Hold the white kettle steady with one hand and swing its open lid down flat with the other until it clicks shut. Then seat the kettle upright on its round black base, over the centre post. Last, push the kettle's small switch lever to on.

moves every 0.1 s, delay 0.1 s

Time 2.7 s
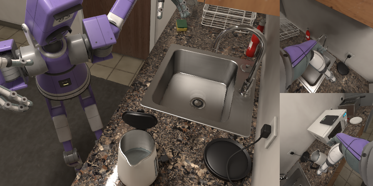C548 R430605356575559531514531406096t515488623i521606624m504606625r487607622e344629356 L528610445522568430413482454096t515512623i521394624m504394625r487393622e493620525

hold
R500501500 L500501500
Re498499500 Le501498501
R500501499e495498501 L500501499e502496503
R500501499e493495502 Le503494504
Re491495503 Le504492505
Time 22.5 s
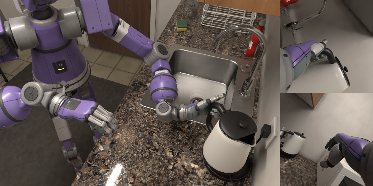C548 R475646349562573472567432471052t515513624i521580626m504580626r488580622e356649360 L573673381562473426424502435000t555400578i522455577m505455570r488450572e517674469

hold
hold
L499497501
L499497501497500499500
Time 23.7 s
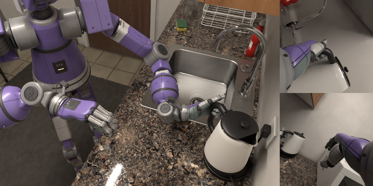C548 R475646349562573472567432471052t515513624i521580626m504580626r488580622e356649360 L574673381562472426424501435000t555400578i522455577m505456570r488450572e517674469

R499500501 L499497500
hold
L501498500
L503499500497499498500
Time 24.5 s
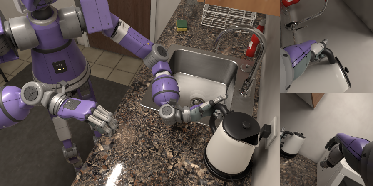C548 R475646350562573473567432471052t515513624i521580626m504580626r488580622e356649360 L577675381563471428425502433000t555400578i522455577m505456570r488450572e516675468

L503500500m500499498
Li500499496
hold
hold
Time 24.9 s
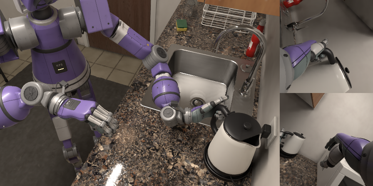C548 R475646350562573473567432471052t515513624i521580626m504580626r488580622e356649360 L578676381565471429427502432000t555400578i522455576m505456569r488451572e515676466

L501499501499499500500t501500500
L501500501499498500500
L501503501499497501500t501501500
L501505501499497501500
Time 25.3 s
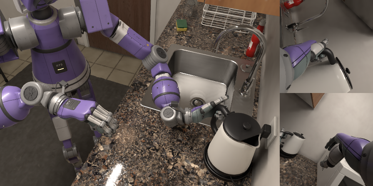C548 R475646350562573473567432471052t515513624i521580626m504580626r488580622e356649360 L578676381566472430428503431000t556400578i522456576m505456569r488451572e515676466

L501505501499498500500t501501500
L501505500i501499497m500499498
L501506500t501500500e500500498
L500506499t501500500e500500498
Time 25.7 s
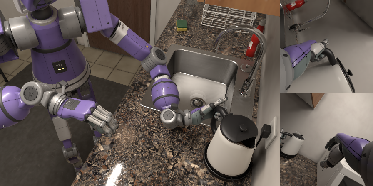C548 R475646350562573473567432471052t515513624i521580626m504580626r488580622e356649360 L578679382567472432429503429000t556401578i522457574m505457568r488451572e514677464

L501505499t502500500i500498497e500500498
L500503499i500499498e499501498
L500503499t502501500
hold
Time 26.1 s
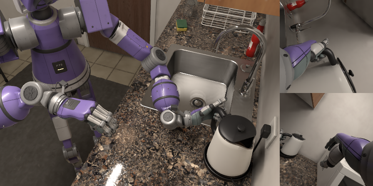C548 R475646350562573472567432471052t515513624i521580626m504580626r488580622e356649360 L578680382567472432430503429000t559401578i522457573m505457568r488451572e514677464

Lt502501501
hold
L500502498t502501501
L500500499
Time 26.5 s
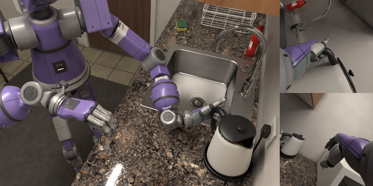C548 R475646350562573473567432471052t515513624i521580626m504580626r488580622e356649360 L578680382568472432430503429000t561402579i522457573m505457568r488451572e514677464

L501498499
L502496501
L502496503t501501500
L502499504
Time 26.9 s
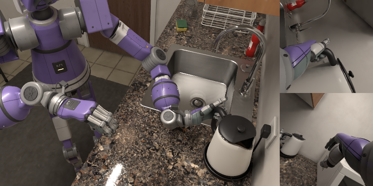C548 R475646350562573473567432471052t515513624i521580626m504580626r488580622e356649360 L579679382567472432429503429000t562403579i522458573m505457567r488451572e515677464

L501501503i500498498
L501503501
L500505500
L500506499
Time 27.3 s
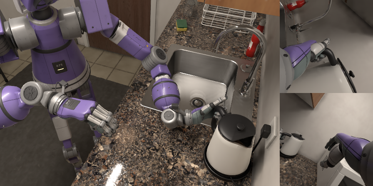C548 R475645350562573472567432471052t515513624i521580626m504580626r488580622e356649360 L579680383567472432429503429000t562404579i522457573m505457567r488451572e515677465

L500506499i500499498
L500505498t501500500
Lm500499499
hold
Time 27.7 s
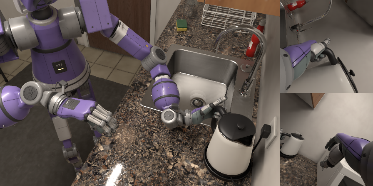C548 R474645350562573472567432471052t515513624i521580626m504580626r488580622e356649360 L579681384568472432430502429000t563404580i522457573m505457567r488451572e514677465

hold
L500503498
L500501498
L501499499
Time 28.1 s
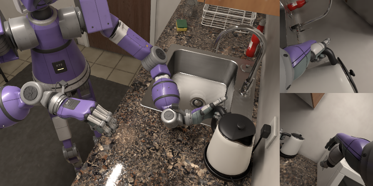C548 R475646350562573473567432471052t515513624i521580626m504580626r488580622e356649360 L579681384568472432429502429000t563404580i522457572m505457567r488451572e515677465

L502498500
L502500501
L502503501
L501505501
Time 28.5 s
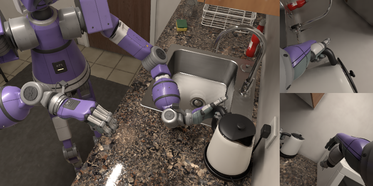C548 R475645350562573472567432471052t515513624i521580626m504580626r488580622e356649360 L580681384568472432429502429000t563404580i522457572m505457567r488451572e515677465

L501507500
L500508499
L500508498
L500508498
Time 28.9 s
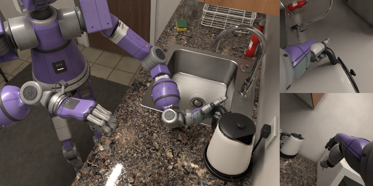C548 R474645350563573472567432471052t515513624i521580626m504580626r488580622e356649360 L580681384568472432430502429000t563404580i522457572m505457567r488451572e514677465

hold
hold
hold
L499504498
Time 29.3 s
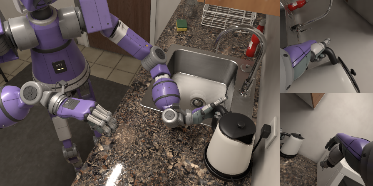C548 R474646350562573472567432471052t515513624i521580626m504580626r488580622e356649360 L580682384568473432430502429000t564404579i522457572m505457567r488451572e514677465

L499500498
L500494498
L500487499
L498480502
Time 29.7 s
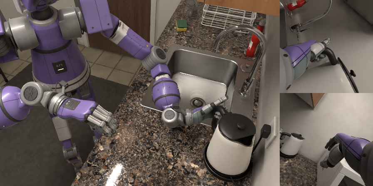C548 R475646350562573473567432471052t515513624i521580626m504580626r488580622e356649360 L580680384568473432429502429000t564404579i522457572m505457567r488451572e515677466

L495478505e507490509
L491479509498499500500
L486483513498498499500
L481491517498497499500t499500500
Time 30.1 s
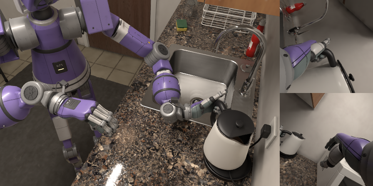C548 R475645350562573472567432471052t515513624i521580626m504580626r488580622e356649360 L578674386568474432430503428000t564404579i521458574m505458567r488450572e517674469

L479496519497496500500
L479499520496495500500
L480501518497495499500
L484501514497495499500
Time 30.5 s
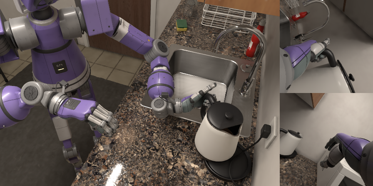C548 R475645350562573472567432471052t515513624i521580626m504580626r488580622e356649360 L569674394573474436435503424000t563404579i521459574m505458567r488450572e517675475

L489499509e499501502
L495498504
hold
hold
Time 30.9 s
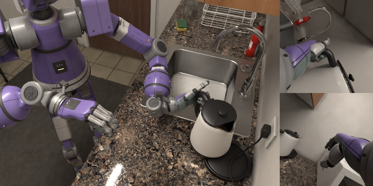C548 R475645350562573472567432471052t515513624i521580626m504580626r488580622e356649360 L566675398575474439437503422000t563404579i521459574m505458567r488450572e516675477

hold
L501495499497499500500
L502495499496499501500
L504494497
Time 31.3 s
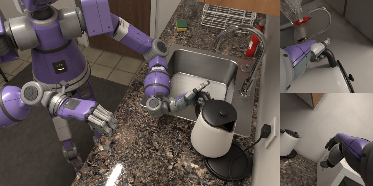C548 R475645350562573472567432471052t515513624i521580626m504580626r488580622e356649360 L566674398575474439438503422000t563404579i521459574m505458567r488450572e516675477

L506494494496499501500
L510493491495499501500
L513494488495499501500
L515495486496499501500
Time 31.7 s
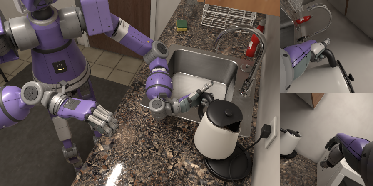C548 R475645350562573472567432471052t515513624i521580626m504580626r488580622e356649360 L570673395576473441439500421000t563404579i521459574m505458567r488450572e516676474

L515497485
L515497484497499501500
L514497484496499501500
L513497485
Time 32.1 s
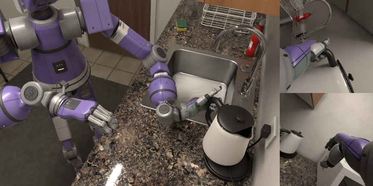C548 R475646350562573472567432471052t515513624i521580626m504580626r488580622e356649360 L576673388578474443440498420000t563404579i521459574m505458567r488450572e515677467

L511498488497500501500
L507498492e501496490
L504497495
L502497498497500500500t500499500
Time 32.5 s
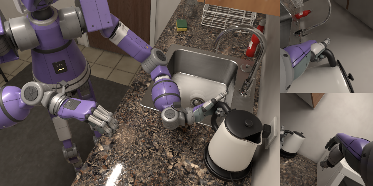C548 R475646350562573472567432471052t515513624i521580626m504580626r488580622e356649360 L581673384578474443440496420000t563404579i521459574m505458567r488450572e514676460

hold
hold
Lt499500500
hold
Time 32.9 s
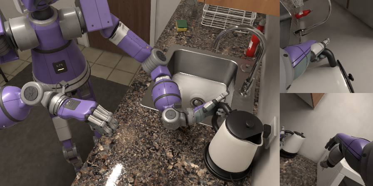C548 R475646350562573472567432471052t515513624i521580626m504580626r488580622e356649360 L581673383578474443440496420000t563403580i521459574m505458567r488450572e514676460

hold
L500498500
L500500500
L500504500
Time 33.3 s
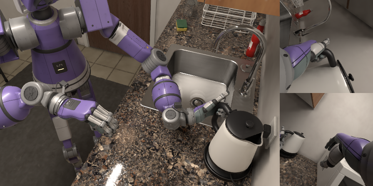C548 R475646350562573472567432471052t515513624i521580626m504580626r488580622e356649360 L581674383578474443440496420000t562403579i521459574m505458567r488450572e514676460

L500507500
L500507500
L500505500
L500505501
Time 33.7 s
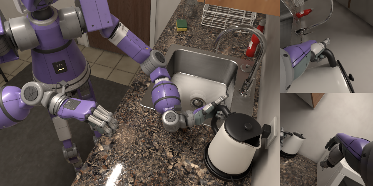C548 R475646350562573473567432471052t515513624i521580626m504580626r488580622e356649360 L581677383578474443440496420000t562403579i521459574m505458567r488450572e513677459

L500505501
L500505500i501498497
L500505499
L500504499
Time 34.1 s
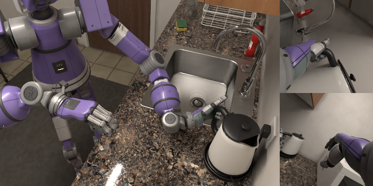C548 R475646350562573472567432471052t515513624i521580626m504580626r488580622e356649360 L581679384578473443440496420000t562403579i522459572m505458567r488450572e512678458

L500503499t501500500
Li500498498
hold
hold
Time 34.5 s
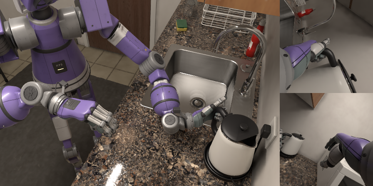C548 R475646350562573473567432471052t515513624i521580626m504580626r488580622e356649360 L581680384578472443440496420000t563403580i522459571m505458567r488450572e512679458

L501498499
L501495499
L500491500m501499499
L499487501
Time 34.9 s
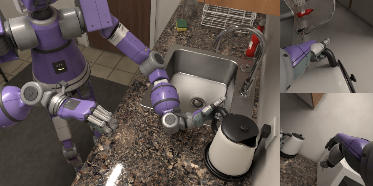C548 R475646350562573473567432471052t515513624i521580626m504580626r488580622e356649360 L581680384578473443440496420000t563403580i521459571m505458567r488450572e512678458

L498484502499499501500i501498498
L496482503498498501500
L493483505498496501500
L491487506499494500500
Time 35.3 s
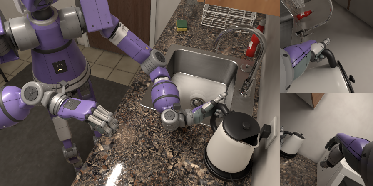C548 R475645350562573472567432471052t515513624i521580626m504580626r488580622e356649360 L580675384579475444442496419000t563403580i521459573m505458567r488450572e513677460

L489491507500492500500e500499497
L487492508500491501500e499499496
L486492508500490501500
L485493507499490501500e492506493
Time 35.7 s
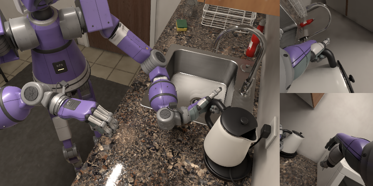C548 R475645350562573472567432471052t515513624i521580626m504580626r488580622e356649360 L576672388585479453451498413000t563403580i522459573m505458567r488450572e513677459

L484495507500491501500e488511493
L483496506500491502500e486513493
L485497506500492501500e488510493
L486498505500493501500e489509493
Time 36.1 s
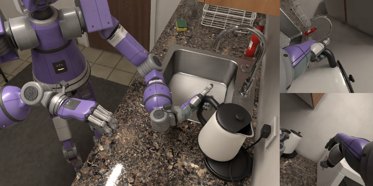C548 R475646350562573473567432471052t515513624i521580626m504580626r488580622e356649360 L570671391592483464463501407000t563403580i522459573m505458567r488450572e509681457

L490497503499495501500e491507495
L493497502499496500500e493505495
Le496503497
hold
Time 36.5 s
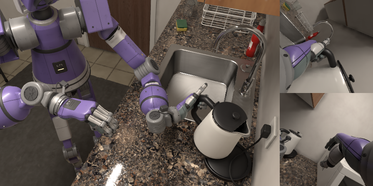C548 R475646350562573473567432471052t515513624i521580626m504580626r488580622e356649360 L566672393594486470470503405000t563403580i522459573m505458567r488450572e506684455

hold
L500499500497500499500
L501502500e495504499
L502504500e492506499
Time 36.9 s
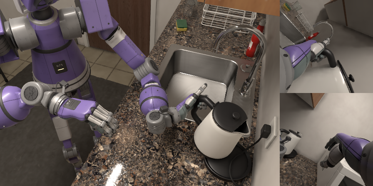C548 R475646350562573472567432471052t515513624i521580626m504580626r488580622e356649360 L566672393594485470470502405000t563403580i522459573m505458567r488450572e505684454

L503506500497500499500e492506498
L504505498e493503495
L505503495497500499500e493502492
L506501492496500498500e492501487
